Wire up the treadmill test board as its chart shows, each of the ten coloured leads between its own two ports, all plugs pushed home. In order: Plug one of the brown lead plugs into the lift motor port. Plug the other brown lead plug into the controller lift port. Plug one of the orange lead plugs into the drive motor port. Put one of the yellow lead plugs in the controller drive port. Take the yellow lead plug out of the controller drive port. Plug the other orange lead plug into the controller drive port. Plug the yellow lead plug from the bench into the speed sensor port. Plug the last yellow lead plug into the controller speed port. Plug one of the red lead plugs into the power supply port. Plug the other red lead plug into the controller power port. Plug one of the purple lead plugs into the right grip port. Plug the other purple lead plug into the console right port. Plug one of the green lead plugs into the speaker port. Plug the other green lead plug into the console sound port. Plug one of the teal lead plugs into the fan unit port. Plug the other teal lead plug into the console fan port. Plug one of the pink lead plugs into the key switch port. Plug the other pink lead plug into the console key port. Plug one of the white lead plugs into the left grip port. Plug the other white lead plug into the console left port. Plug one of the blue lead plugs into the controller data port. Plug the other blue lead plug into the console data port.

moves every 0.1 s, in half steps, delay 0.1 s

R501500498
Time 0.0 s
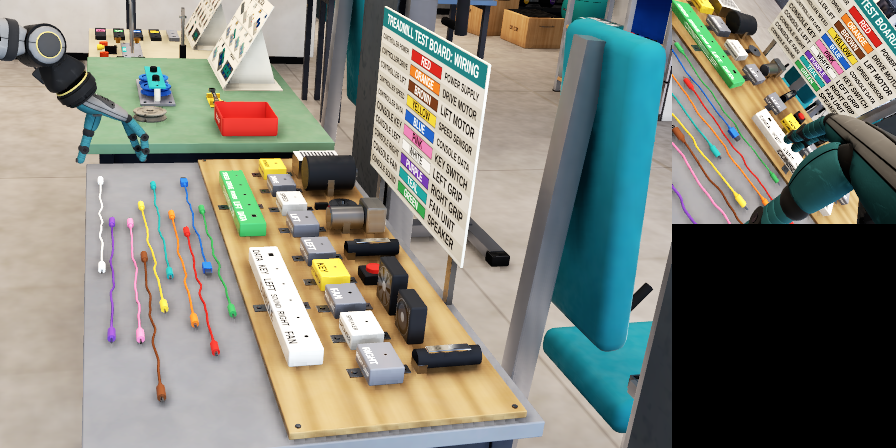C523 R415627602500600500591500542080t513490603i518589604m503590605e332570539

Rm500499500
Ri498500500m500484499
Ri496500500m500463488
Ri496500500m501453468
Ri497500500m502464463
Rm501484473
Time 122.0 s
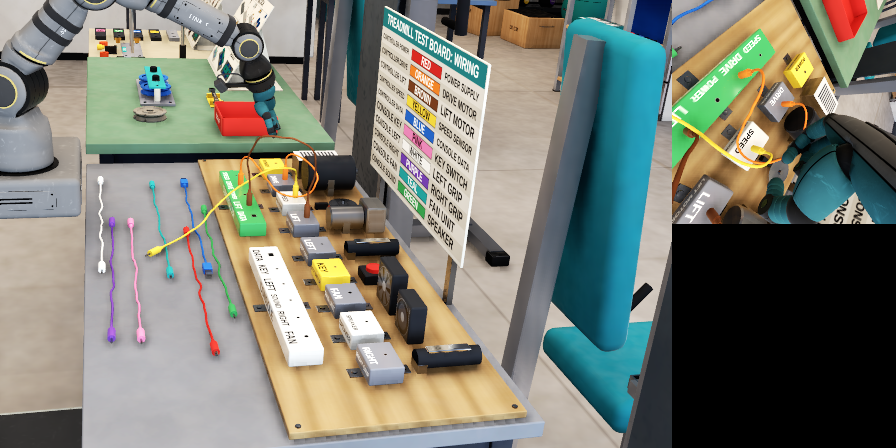C523 R477644698533587464504537593010t514523590i514556592m505536563e394565666

R408504416482472578500
R403508410485470576500
R396512406488466575500
R393520404495462572500
R391528403500458571500
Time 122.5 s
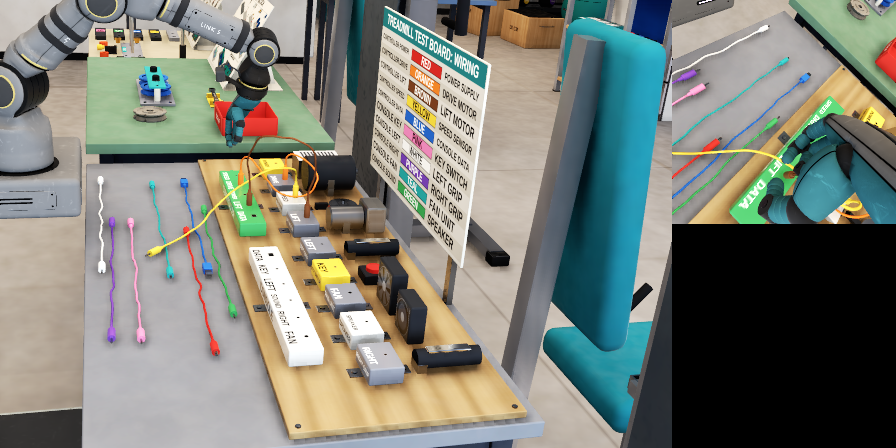C523 R456646680494589456463539584010t514523590i514556592m505536563e399570662

R398546410502454568500
R406566420503450566500
R424594436499450561500
R439614450495452556500
R454624464490458546500
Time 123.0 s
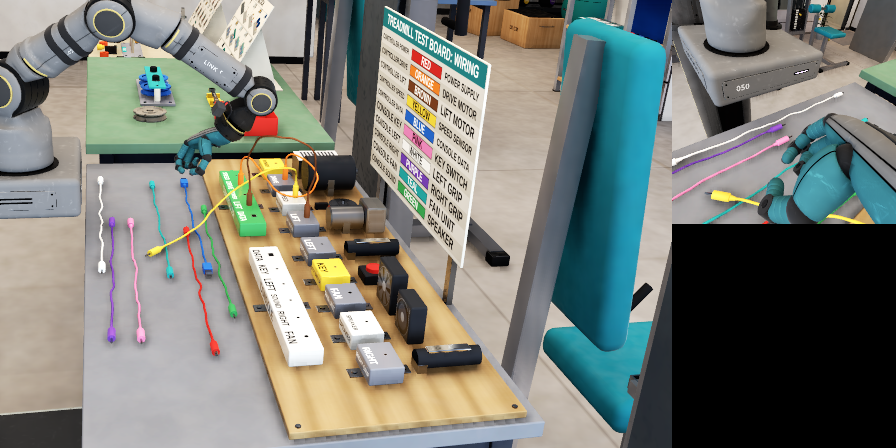C523 R436658663470581449425513565010t514523590i514556592m505536563e405577657

R463618472489466533500
R474596481492478521500
R482568487496488510500
R491538492498494503500
R495518497
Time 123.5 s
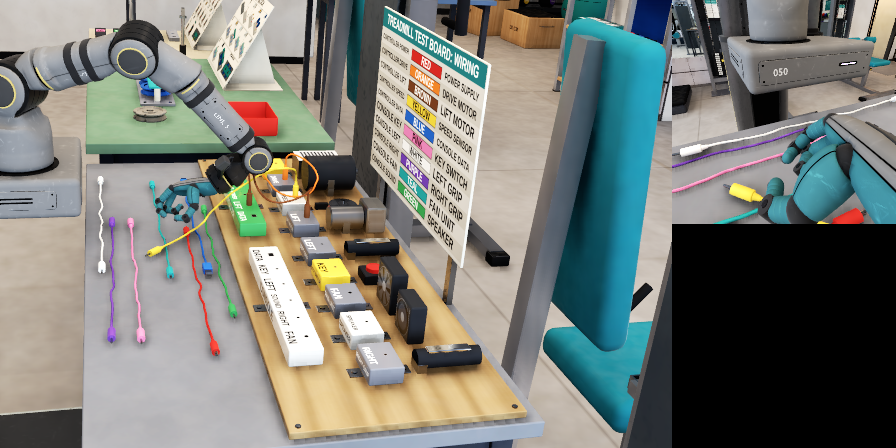C523 R430678658465571439413500549010t514523590i514556592m505536563e415594659

hold
hold
hold
hold
hold
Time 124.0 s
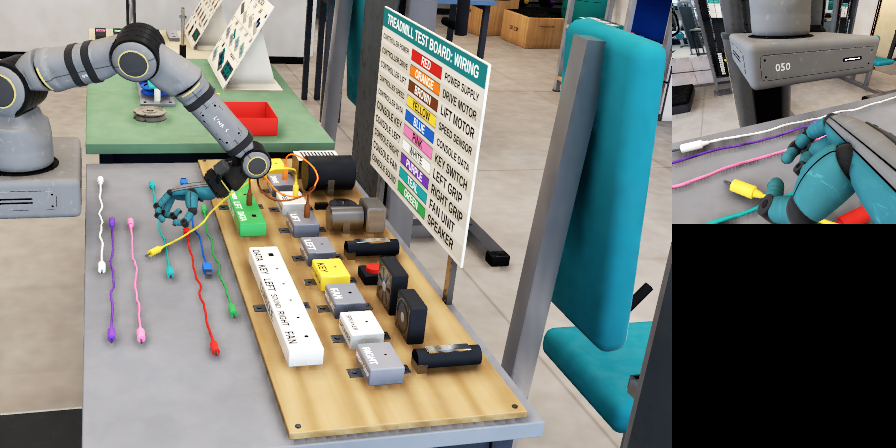C523 R429680657466571438412500548010t514523590i514556592m505536563e416595659

hold
R496506491
R491516480
R483530463
R475542454
R476546452
R479544458
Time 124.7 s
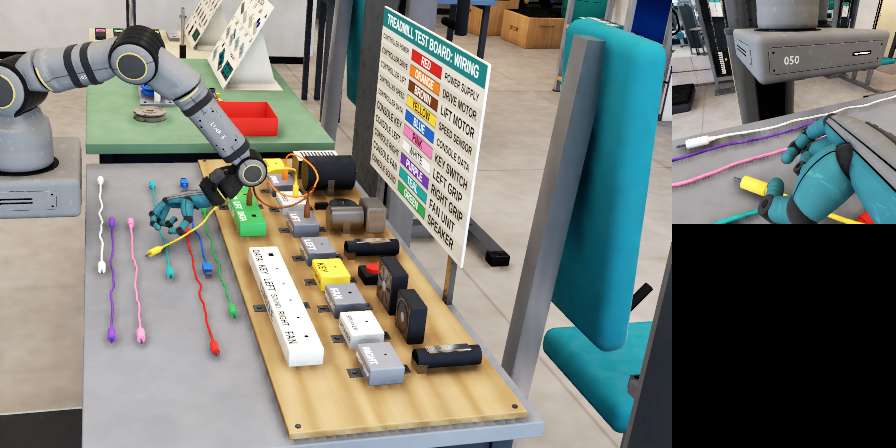C523 R427684653466571438412500548010t514523590i514556592m505536563e416596657

R485536472
R490526482t500502500i500497499
R495516492t500505500i500494499
R499510497i501495500
Ri500495500m500500501
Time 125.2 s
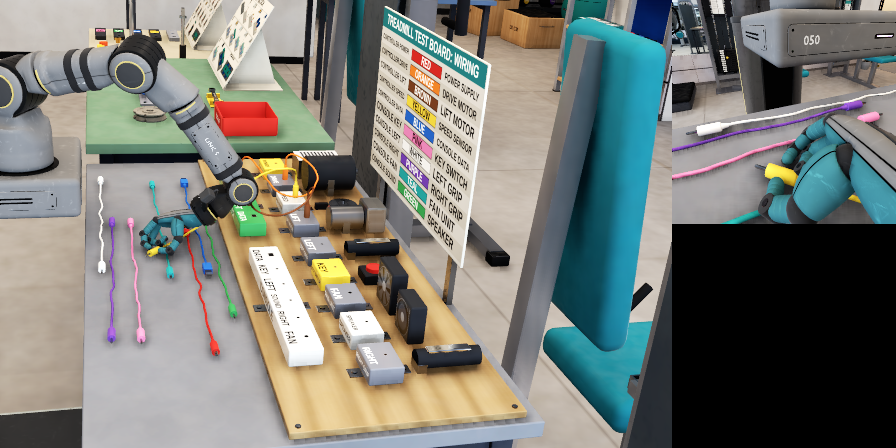C523 R424691647466571438412500548007t514525590i515553591m505536562e416600654

Ri500495500
Rt500496500i501495500
Rt501501499i501496498m500500502
Rt501511494i502490493m500501500
Rt502520489i503484487m500500498
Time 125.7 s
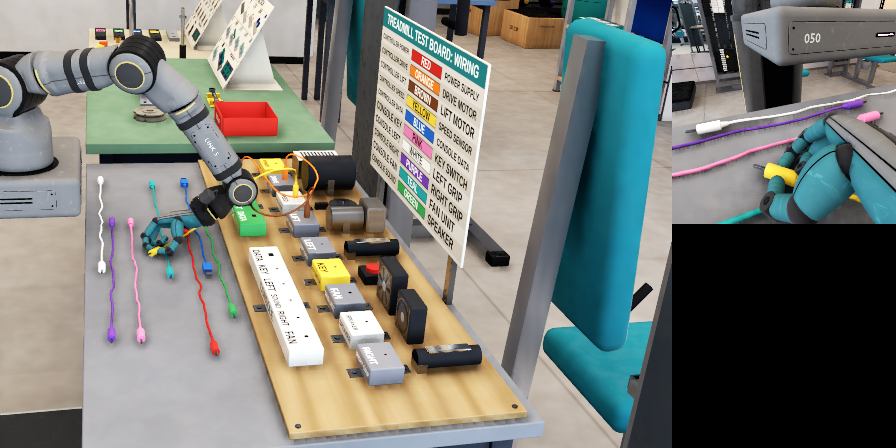C523 R424691647466571438412500548004t515525590i516547592m506536560e416600654

Rt502520488i504483486m500500498
Rt503522487i505481486m500500498
Rm500500498
Rt503522486i505480485m500500498
R500494500t503523486m500500498
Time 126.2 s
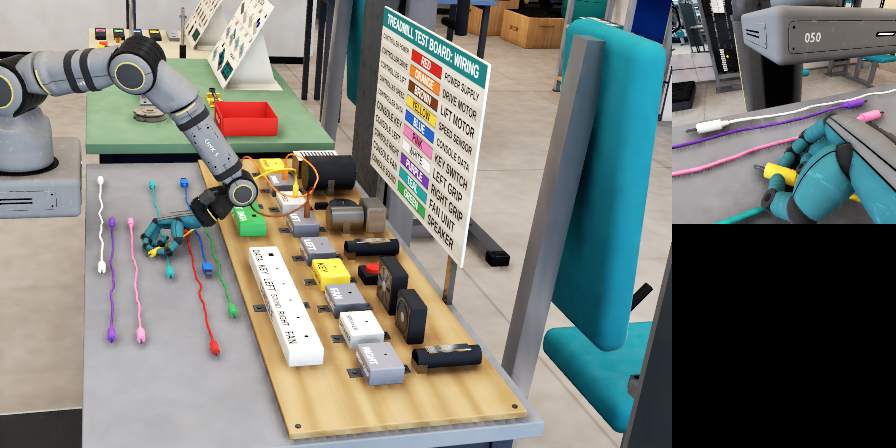C523 R424692646466571438412500548002t515527590i515547591m506537557e416600654

R500482500
R500464500t503523485i505479484m500500498
R500452500t502519488i504482487m500500498
R500452500t502515491i503485490m500500498
R500460500t501511494i502488493m500501498
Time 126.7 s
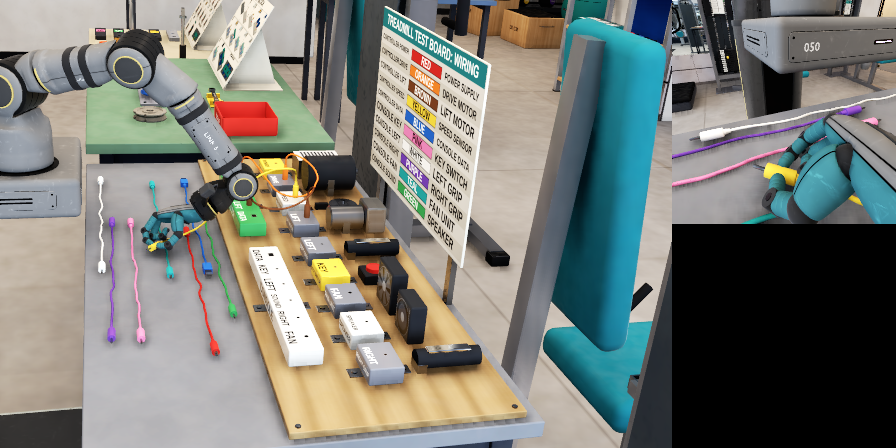C523 R424687646466571438412500548002t514528591i515548592m506537554e415596654

R500476500
hold
R501496498
hold
hold
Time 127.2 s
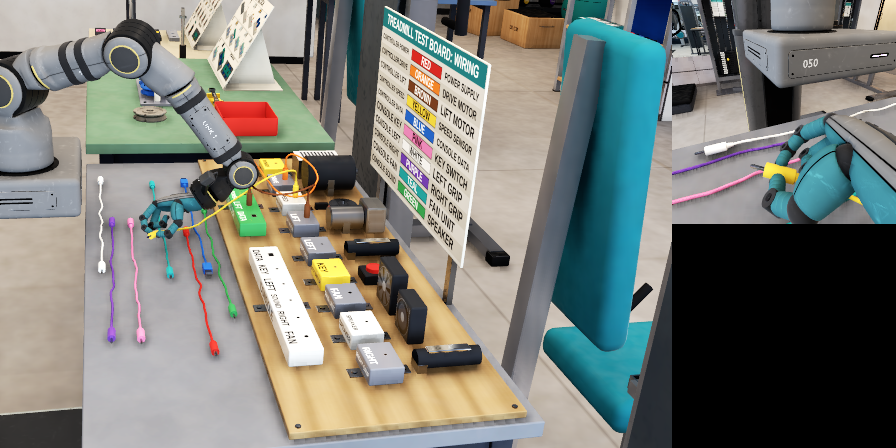C523 R424682647466571438412500548002t514528591i518547593m506538552e414593654

R503486507504506498500
R505468515509510496500
R509438527517520492500
R510414540526530485500
R514392549533542478500t503513494i500487492
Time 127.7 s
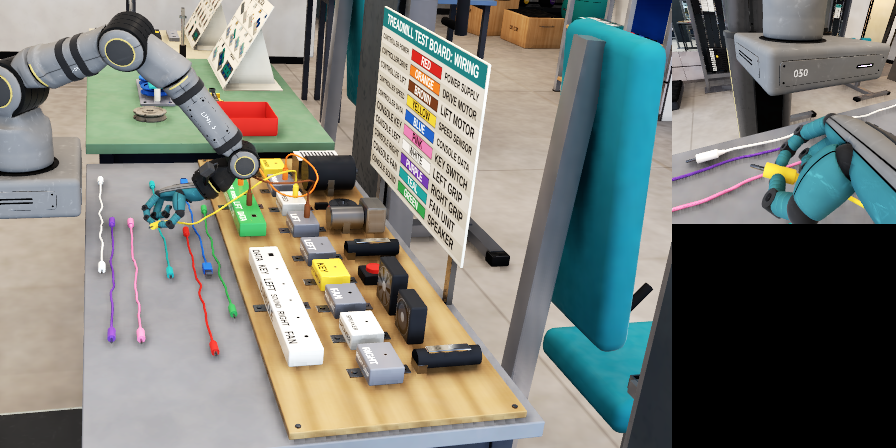C523 R425676650464575445416499554002t514528591i518547593m506538552e412589653

R516382557537550471500t503515492i500485490
R517382563538556465500t503517490i501484488
R517388570537558460500t503519488i503482486
R520404581534558453500t504521487i504481485
R524420590531558451500t504523485i505479483
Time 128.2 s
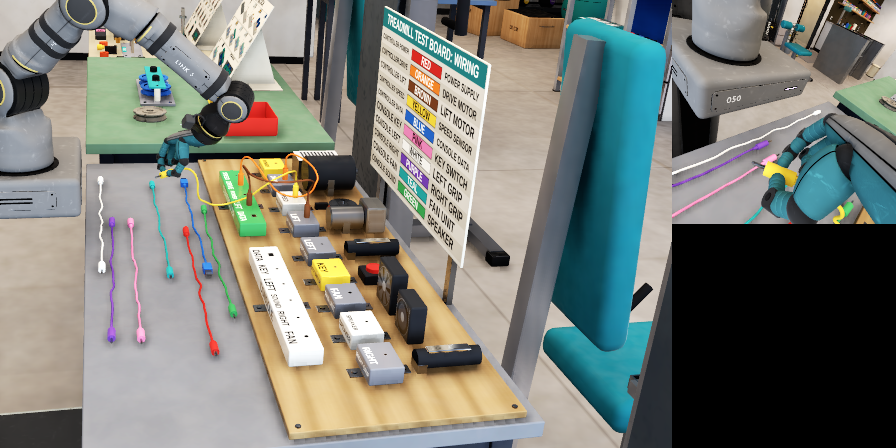C523 R428654663471593479440499580002t515528591i516547593m506538552e397571649

R536438601526556448500i505479483
R553452604520552449500
R574464603515548450500
R592472602511544453500
R606478602508540450500
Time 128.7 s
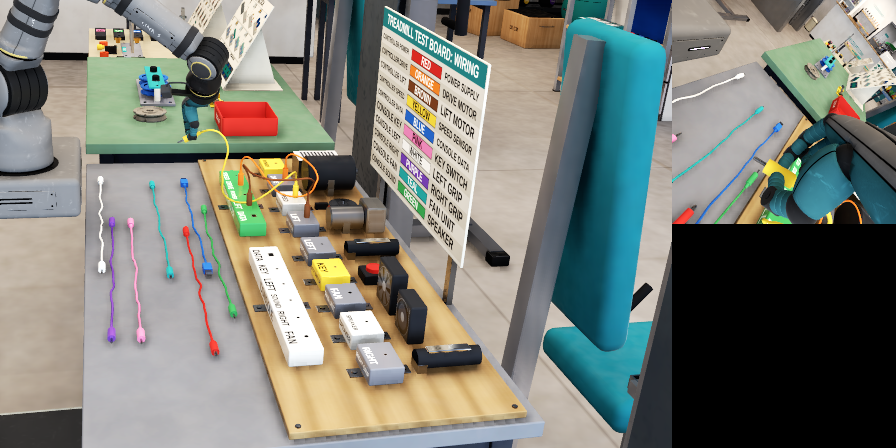C523 R439642685503600500474501596001t516528591i515547592m506538552e380558655

R608484606505538451500
R603492614501538449500
R589500625500540448500
R567512634497542444500
R540522639495542440500
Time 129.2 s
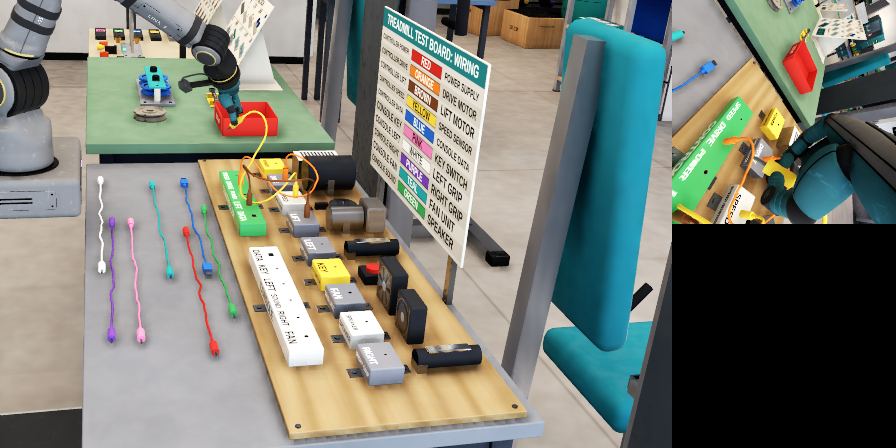C523 R459640705533594497499504600001t516528591i515547592m506538552e380557660

R504532637492544438500
R472538627488544436500
R441546605486544439500
R426554581484540443500
R436572552487534454500
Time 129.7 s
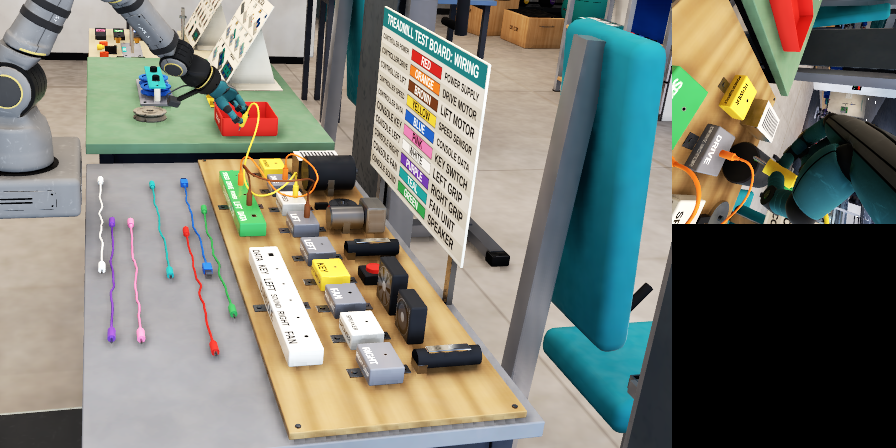C523 R459647733567570474534502594001t516528591i515547592m506538552e383558674

R462588535489524465500
R498600522492514479500
R524602515t502520486i505481484e578590549
R530588509498502496500t501516490i504484488e562578532
R525570506t500515491i503485489
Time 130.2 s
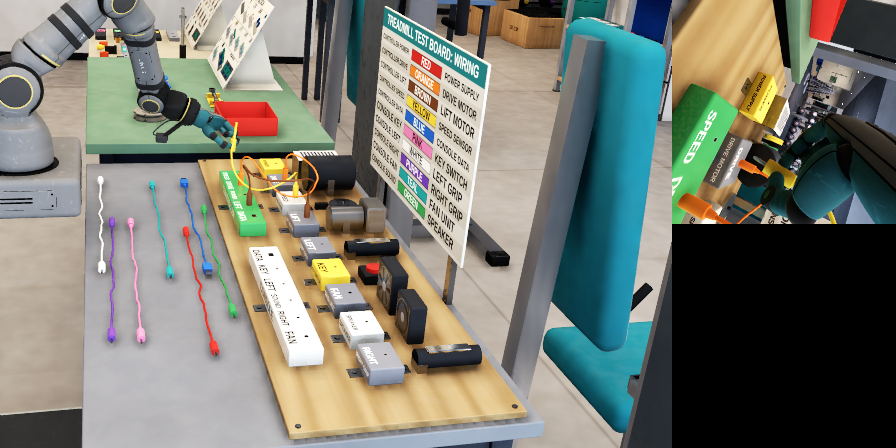C523 R455665740575553460547500588001t516528591i515547592m506538552e398572688

R513548501t501517490i504483488
R506530502i504484488
R503516499t500512493i502488492
Rt500511494i503489493
Ri502489493
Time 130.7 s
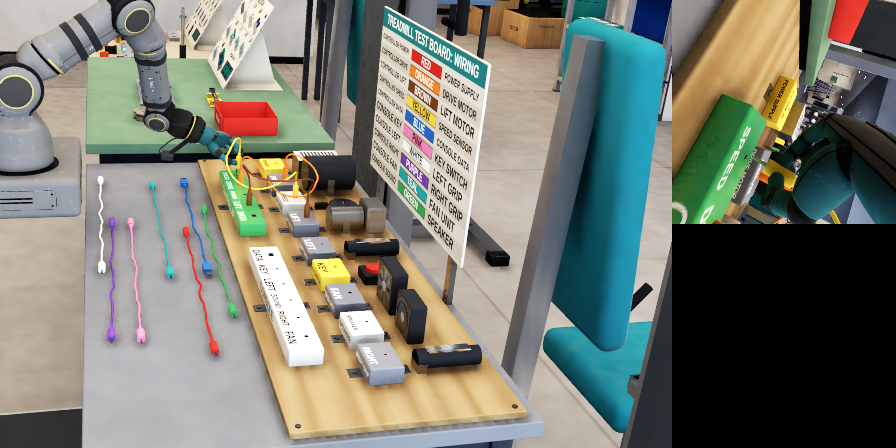C523 R458674740575553460547500588002t516528591i516547593m506538552e404581692

hold
hold
R498502499495500497500
R498504499492500495500
R498510499492500495500
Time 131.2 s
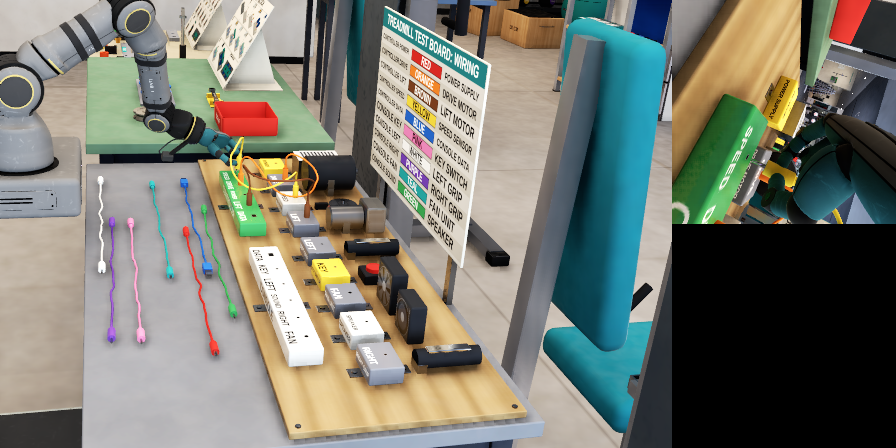C523 R458674740575553460547500588002t515528591i517547593m506538552e404581692

R498514499
R498514499
R497510501
Rt502514493i501487491
Rt504516491i502485489
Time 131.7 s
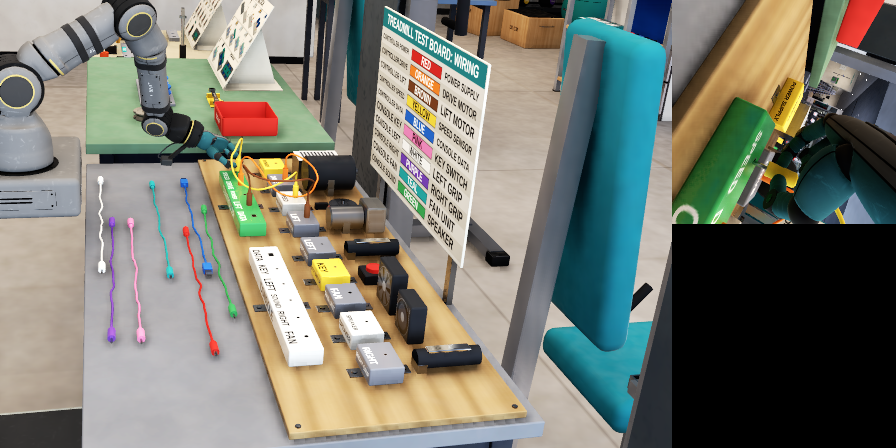C523 R457676741576549458547502588002t513528591i517547593m506538552e404583694

R499506497t505518490i503483487
Rt505520488i503481485
Rt506522486i505480483
Ri505479483
Rt506523485
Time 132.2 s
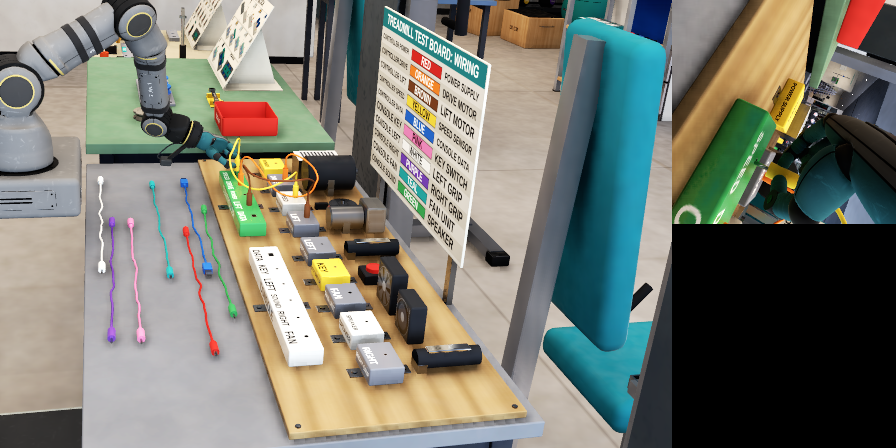C523 R457676740576549458547502588002t513528591i516547593m506538552e404584694

R503502499
R503496499
R504490498
R504484498
R504484498t503518489i504482486
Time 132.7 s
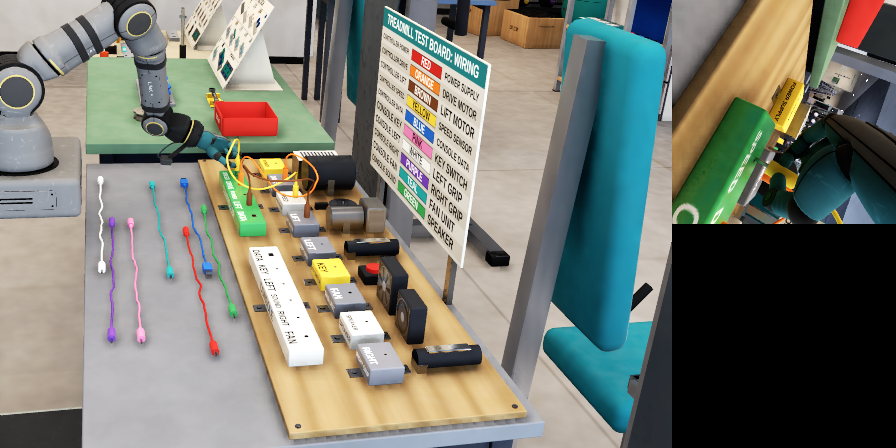C523 R457675740576549458547503588001t514528590i515547593m506538552e404583694

Rt503514493i503486490m500500499
Rt502510495i502489492
hold
Rm500500501
hold
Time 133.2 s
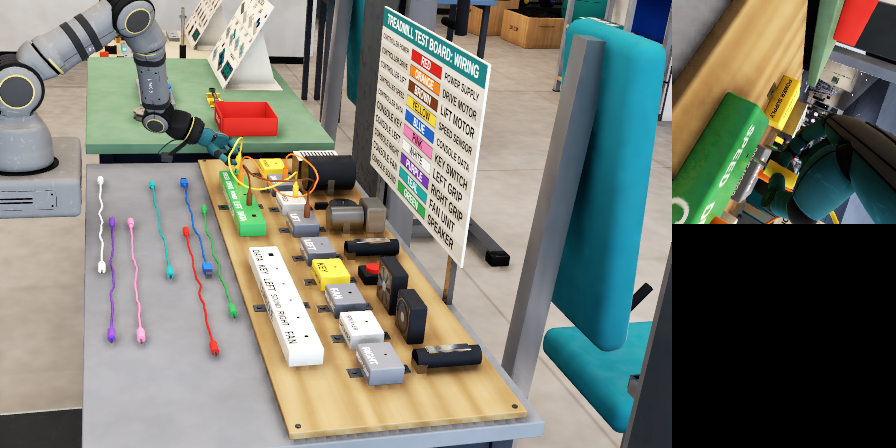C523 R458673740576549458547503588002t515528591i517547593m506538551e403582693

hold
R503504499499500494500
R506508499499500490500
R503514499499500490500
R501514498
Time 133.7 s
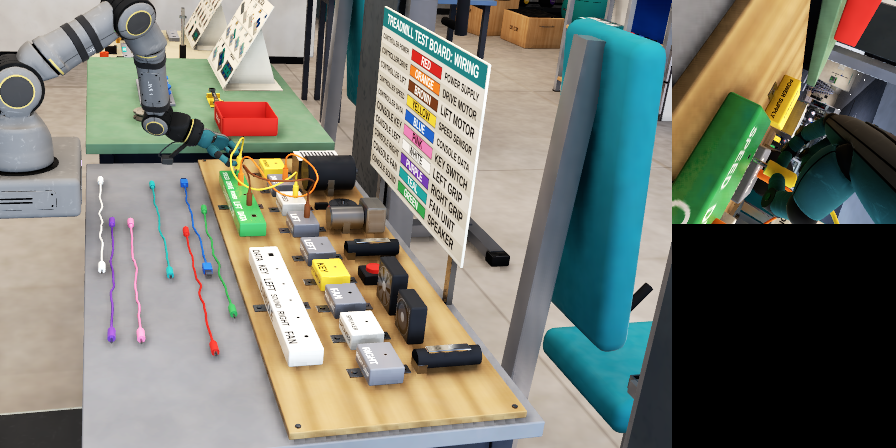C523 R458674740578547458547501588002t515528591i517547593m506538552e404583694

R497512498
R494508498
Rt503512494i501487491
Rt504515493i502485490
Rt504517491i502484488
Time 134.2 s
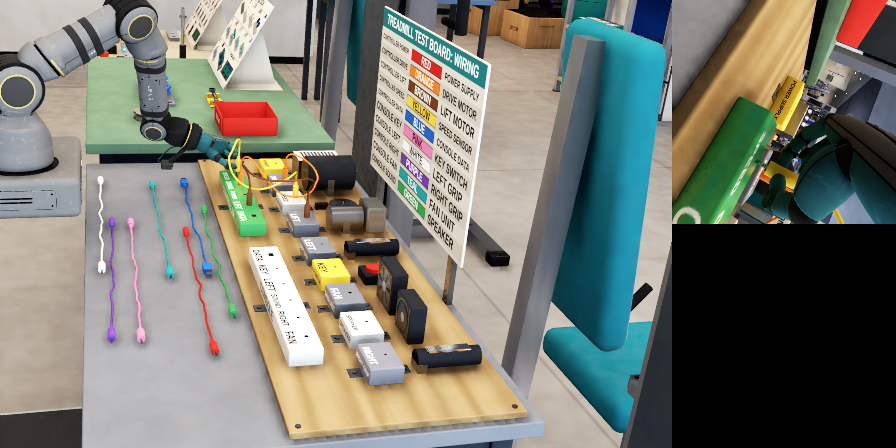C523 R458676740579545458547500588002t514528591i517547592m506538552e405585696

Rt504516491i504485489
Rt504517491i504484489
Rt504519489i504482487
R498504499t504522486i505480484
R498508499t504523485i505479483
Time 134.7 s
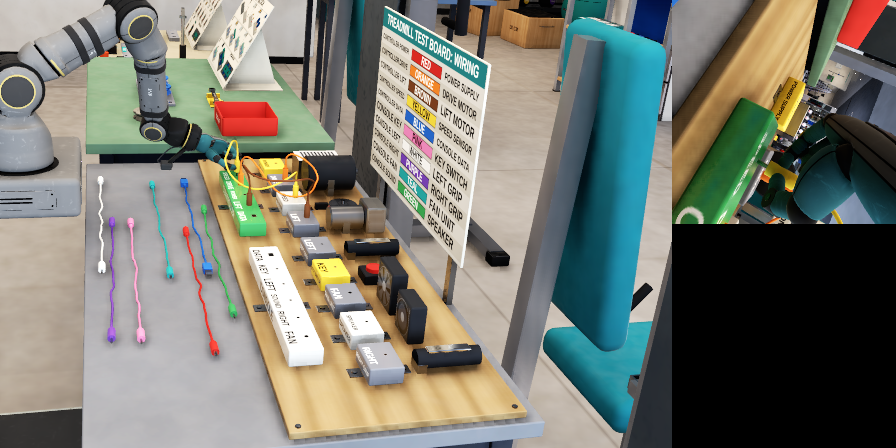C523 R457676740579545458547501588002t515528591i515547592m506538552e405585696

R498516499
R498520499
R498524499
R498524496
R499522497
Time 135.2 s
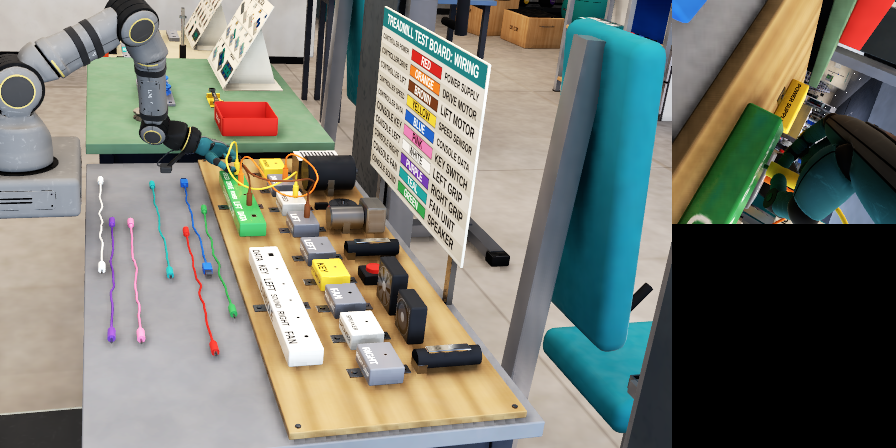C523 R457678741579545458547500588002t513528591i515548593m506538552e405587697

R499516497
R498506499
R501500498e504502493
R501498498
hold
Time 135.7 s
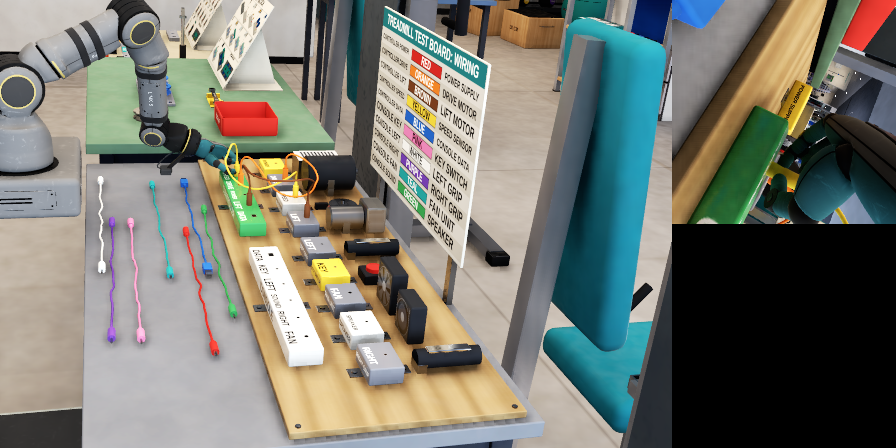C523 R457679740578545458547500588002t513528591i515548593m506538552e405588697

hold
Rt506520487i505480483
Rt505516491i504483487
Rt504512494i503487491m500500499
Ri503486490
Rt503511495i502489493
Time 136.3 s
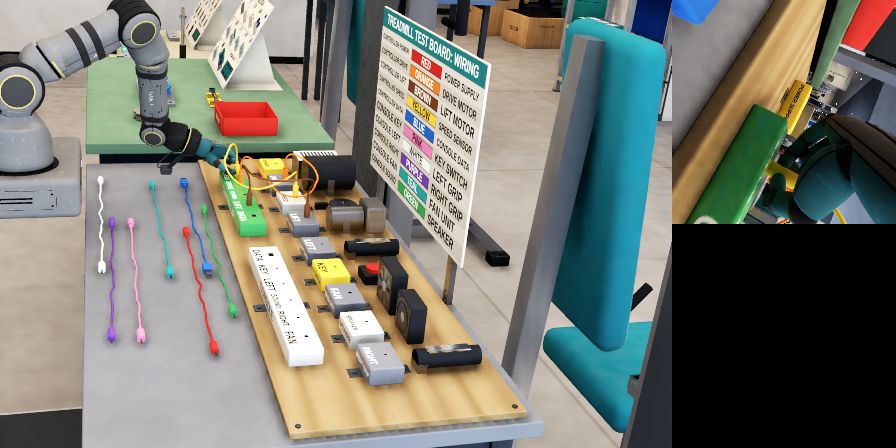C523 R457679740578545458547501588002t514528591i515547593m506538552e406588696

R500498500t501504499i501496498m500500501
R498496499t499500500i499500500m500500501
Rt499499500i497501500
Rt500498500i499502500
R493494503t500497499i499502499
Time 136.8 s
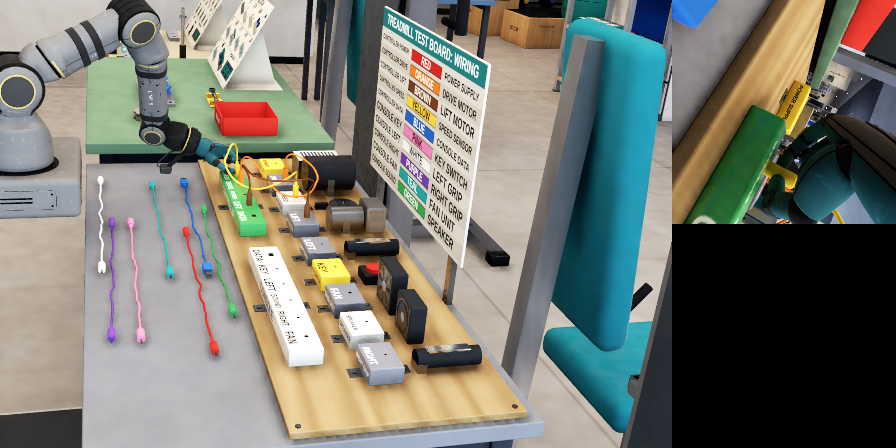C523 R457679741578545458547501588003t514527591i515549593m506538552e406587696

R484486507t500494500i499507499m500500501
R461466509t500494501i499508499m500499505
R442442506t500497500
R423412501t500500499i500502499m500500505
R413388502t500501499m500500505
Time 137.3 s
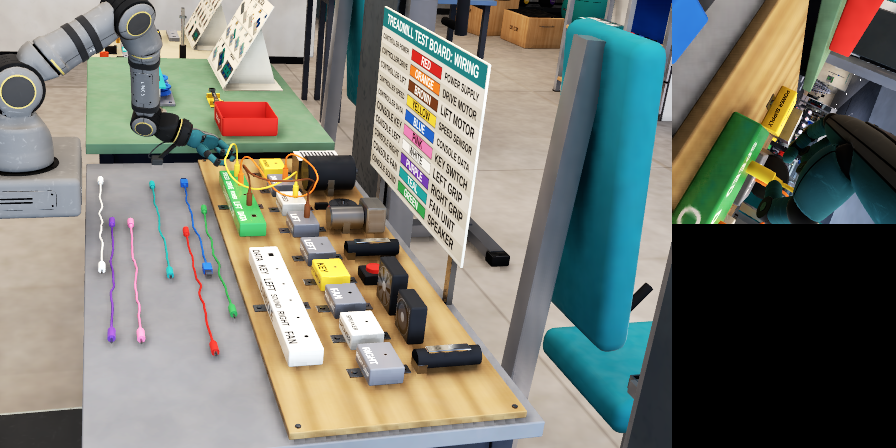C523 R450672742579545458547501588013t514521591i514557592m506537557e403583696

R417374516e425410472
R423374532m499499503e424422474
R441392538
R457418534m500500501
R477452521
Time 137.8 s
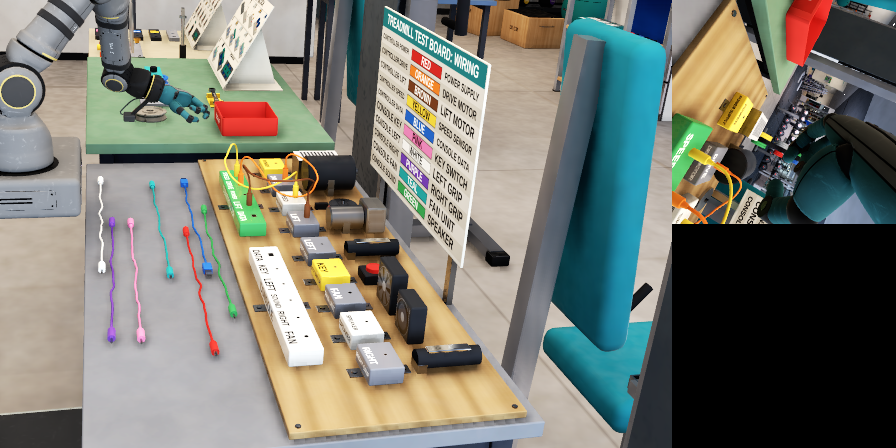C523 R434649747579545458547501588012t514522590i514557591m505536562e389566691

hold
R499492502
hold
hold
hold
hold
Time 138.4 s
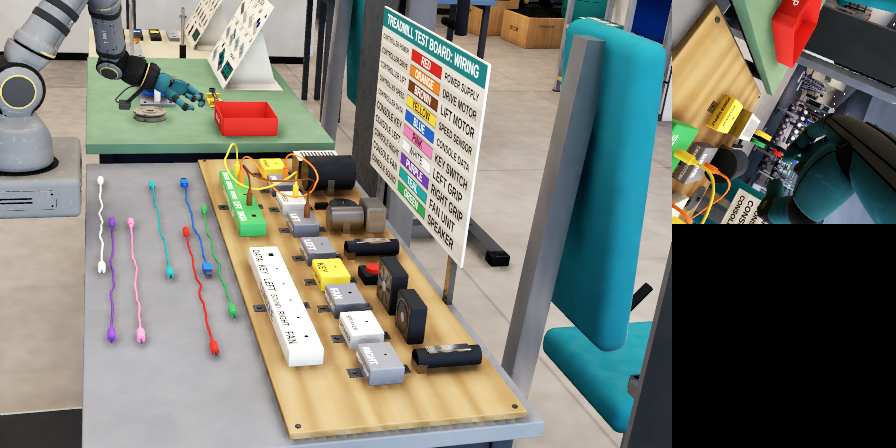C523 R432644749578545458547501588012t514522590i514557591m505537562e385564690

hold
R504500498
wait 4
R506498490507502504500t500501500i500499500
R513496480517506511500t500504499i500496499m500500499
R528494466531512522500t500501500i500499500m499500500
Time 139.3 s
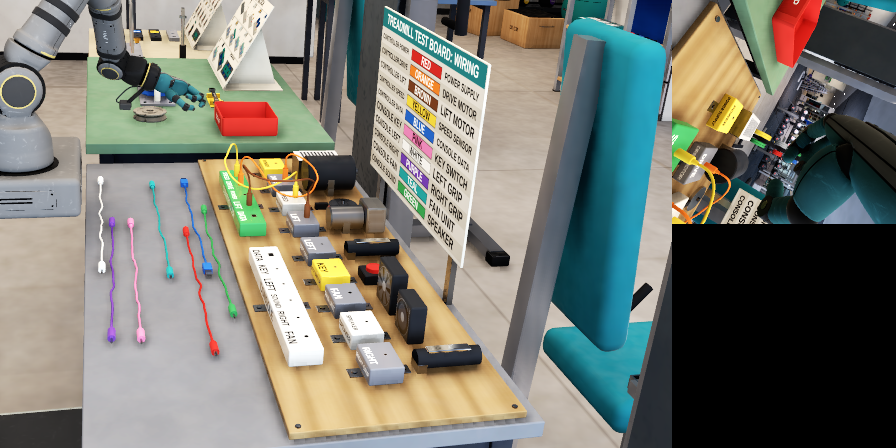C523 R433644748578546458547500588012t514522590i514557591m505537562e385563690

R548494457545516530500m500500501
R580494456554518539500m500500501
R606492456561516543500
R628492451562516544500
R637492440562514541500e527506434
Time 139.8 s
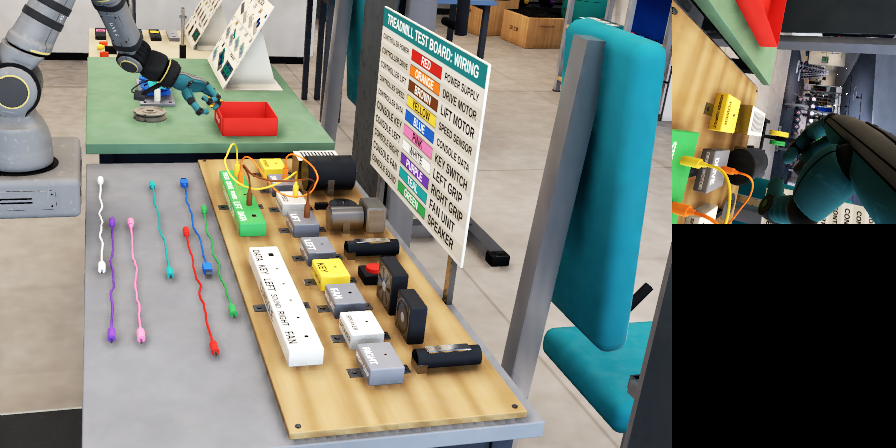C523 R441644742564569466556488582010t514523590i514556591m505537562e382559680

R629494416560512540500e533512424
R612498389558512536500e536518402
R585502362553510536500e527524375
R559504343550512534500
R532506333545512530500
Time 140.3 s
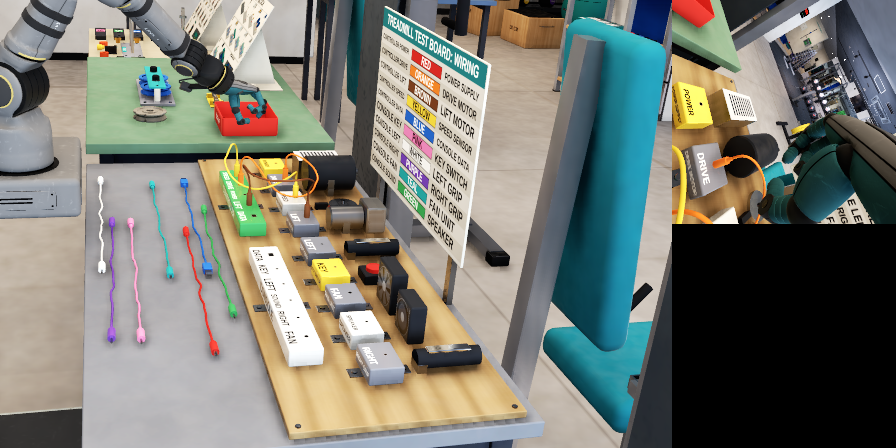C523 R467645725535594499571474566010t514523590i514556591m505537562e388561663

R509508328540514530500
R484510330537514531500
R466514332535516531500
R446524346534518533500
R428536363531520536500e433510446
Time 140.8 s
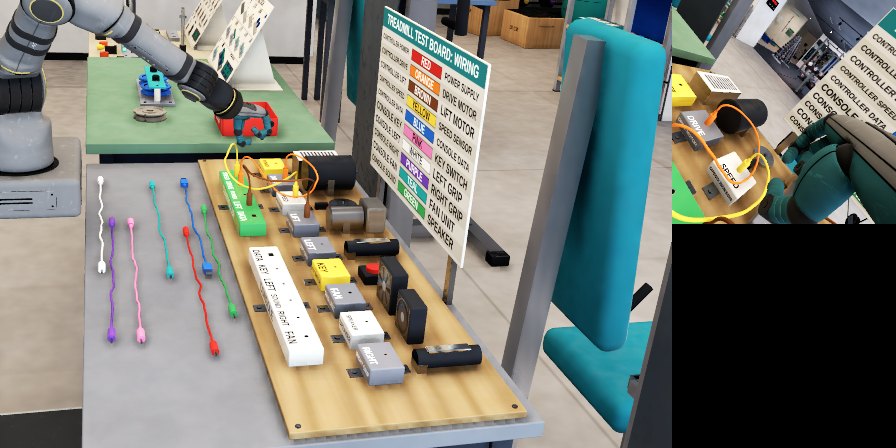C523 R469646691514596525582474551010t514523590i514556591m505537562e382568635

R408554390535520538500e441512456
R397572416536520541500e449520456
R395590441543520541500e464542444
R405604459545520540500
R426612468543518537500
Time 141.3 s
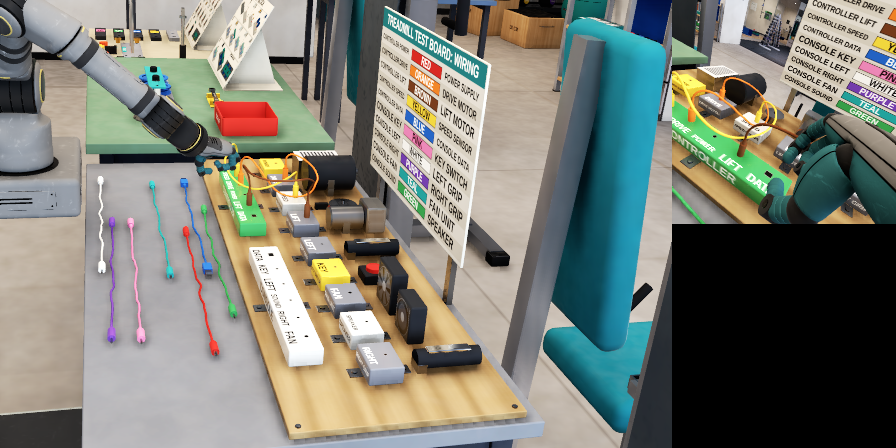C523 R450658669495588548593488533010t514523590i514556591m505537562e369572622

R449610473536516530500
R470592476525510520500
R486570482514506511500
R495542490
hold
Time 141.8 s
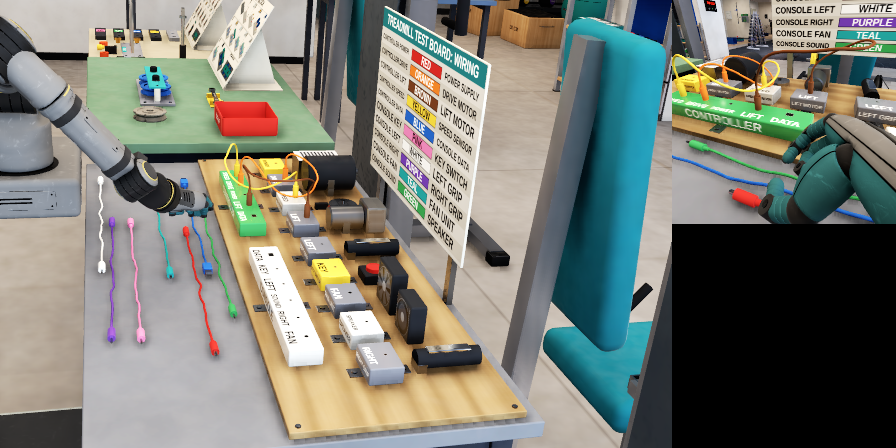C523 R439678664485571569598499522010t514523590i514556591m505537562e370588611

hold
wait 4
R502498501
hold
hold
R498506518
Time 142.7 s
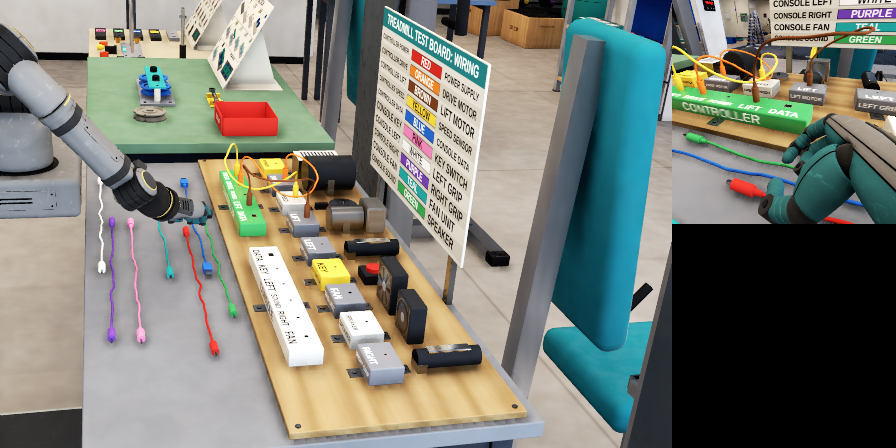C523 R439680663485571569598500522010t514523590i514556591m505537562e371590610

R493514533
R489524555
R487530565
R487534570
R488536561
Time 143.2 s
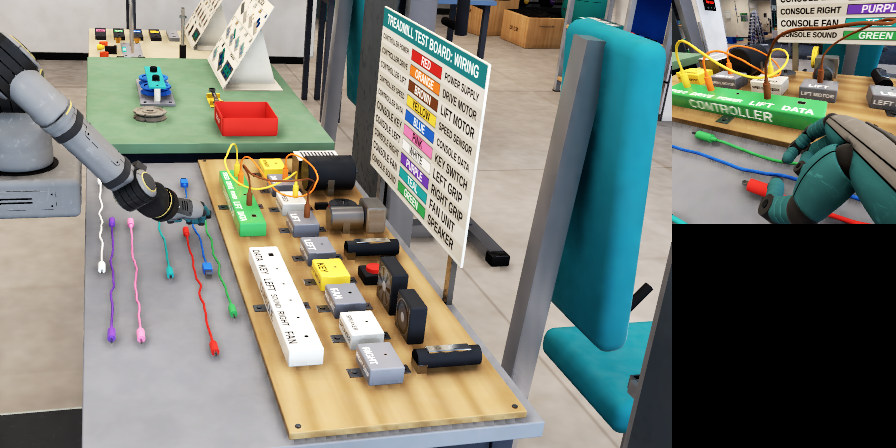C523 R437683671485571569598500522010t514523590i514556591m505537562e371595609

R492538540
R495538518
R502530497
R506518483
R505512477
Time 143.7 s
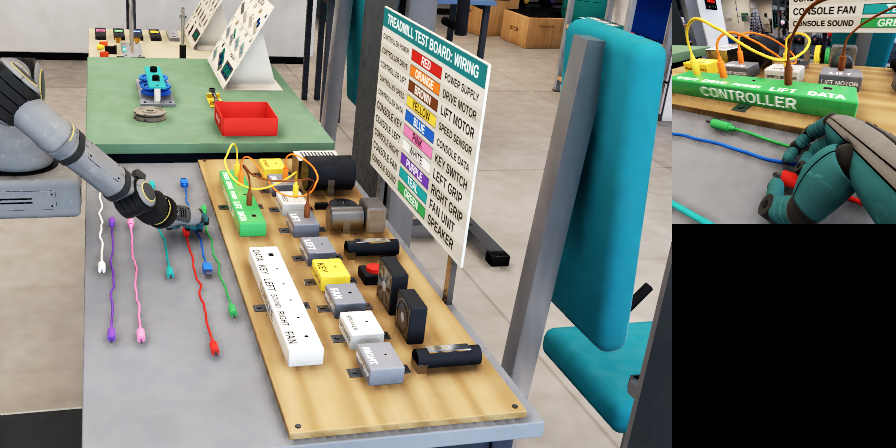C523 R435690679485571569598500522010t514523590i514556591m505537562e372604606

R503510481
hold
Rt500503500i500498500
R499510497t500505500i500495500
hold
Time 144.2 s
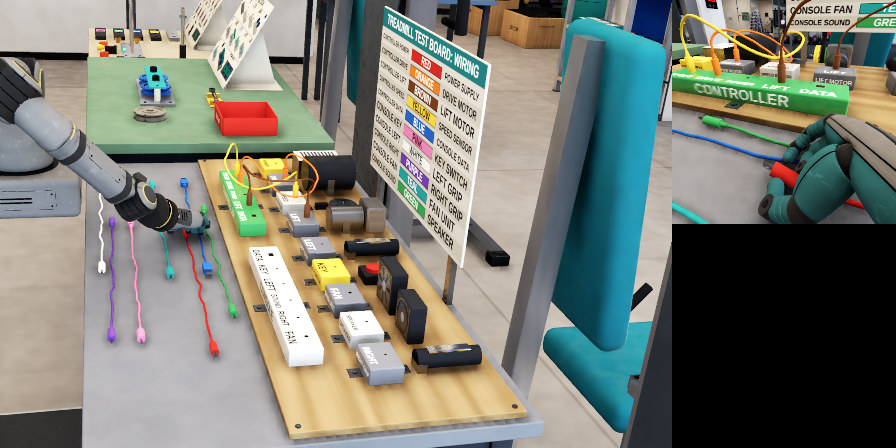C523 R436691676485571568598500522010t514523590i514556591m505537560e373603607

Rt500498500i500495500
Rt500498500i500495500
Ri500495500
Ri500495500
Ri501495500
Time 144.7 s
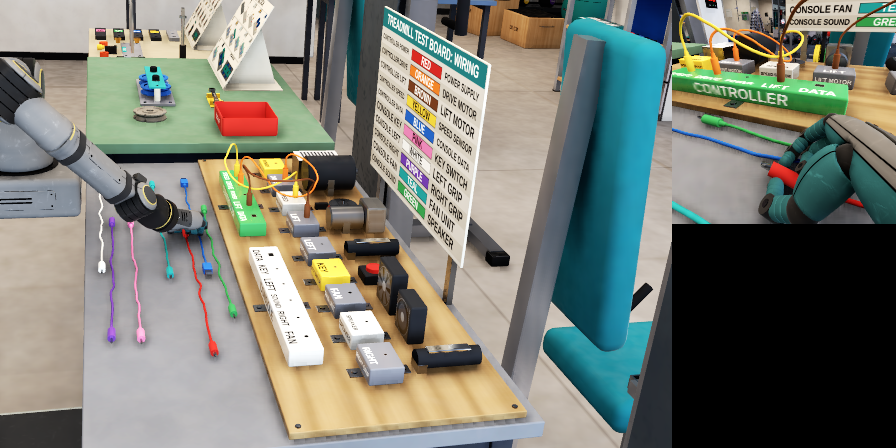C523 R436691675485571568598500522006t514524591i515549592m506537559e373603607

R500506500t500502499i500499499
Rt501510496i502493495m500500502
Rt502519490i503485488m500500499
Rt503524486i504481485m500500498
Rm500500498
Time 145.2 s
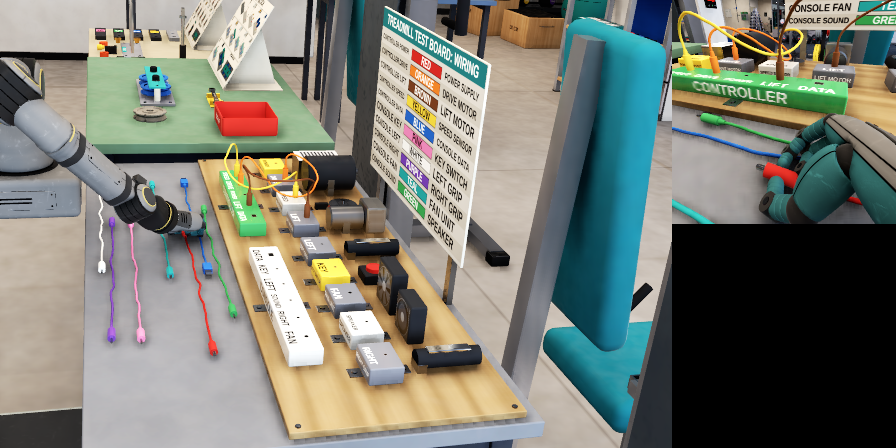C523 R436692675485571569598500522004t515525591i517545591m505537560e373604606

R500492500i504480485m500500498
R500482500t503523486i505480484m500500498
R502464501t503523486i505479483m500500497
R502452501t502520489i504481486
R500452500t501516492i503485490m500500498
